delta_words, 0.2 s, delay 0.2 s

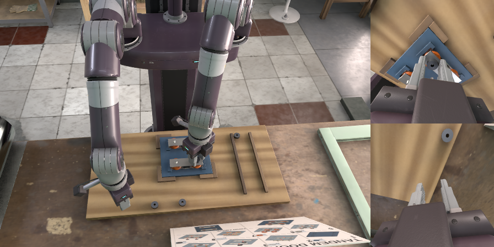R -162 812 352, 0 100 0, 56 0 -83, 35. L 62 834 508, 0 100 0, -75 0 -66, 28. Base. Camera 899, 2 79 62, 100 -3 0

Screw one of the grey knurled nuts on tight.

R right 0 L right 0 ccw 54 B500500500
